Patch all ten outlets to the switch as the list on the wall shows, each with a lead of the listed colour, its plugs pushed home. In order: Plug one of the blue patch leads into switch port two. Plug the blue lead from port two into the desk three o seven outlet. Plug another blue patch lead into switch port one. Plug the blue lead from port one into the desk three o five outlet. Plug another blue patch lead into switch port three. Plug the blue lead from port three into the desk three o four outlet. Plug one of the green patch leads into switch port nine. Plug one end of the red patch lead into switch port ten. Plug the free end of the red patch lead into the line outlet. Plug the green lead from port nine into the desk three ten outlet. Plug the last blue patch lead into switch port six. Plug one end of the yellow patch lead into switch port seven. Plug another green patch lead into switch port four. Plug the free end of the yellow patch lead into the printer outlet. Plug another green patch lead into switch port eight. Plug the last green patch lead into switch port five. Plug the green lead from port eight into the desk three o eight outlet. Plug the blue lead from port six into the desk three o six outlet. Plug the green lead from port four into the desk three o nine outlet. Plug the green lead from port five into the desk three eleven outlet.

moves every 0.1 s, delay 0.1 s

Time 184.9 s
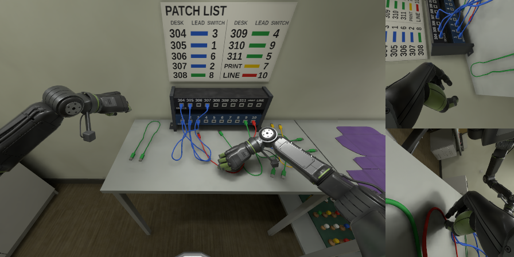C542 R530635340444578528438483424000t512539624i516554626m506544574r491540566l479539559e604595282 L421587369466571562413500452015t515474624i515432625m507457574r490460566l478461559e378574269 E500542

Rt503504500i501494499
Rt503505500i501494498
Rt503506500
Rt503506500i500499500
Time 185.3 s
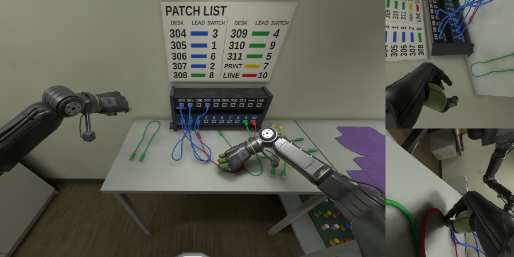C542 R530635340444578528438483424000t512541625i517552626m506544574r491540566l479539559e604595282 L421587369466571562413500452015t515474624i515432625m507457574r490460566l478461559e378574269 E500542

Rt503506500i500499500
Rt503505498i500495498
Rt504511496i502487495m500500498r499500498l500500499
Rt505520492i504479491m500500497r500500497l501500497
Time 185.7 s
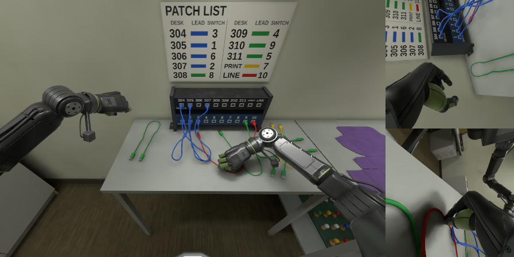C542 R530635340444578528438483424000t512543625i516553626m506544574r490540565l479539559e603595282 L421587369466571562413500452015t515474624i515432625m507457574r490460566l478461559e378574269 E500542

Rt506528488i506471486
Rt506528488m500500497r500500497
Rm500500497r500500497l501500498
Rm500500497l500500498
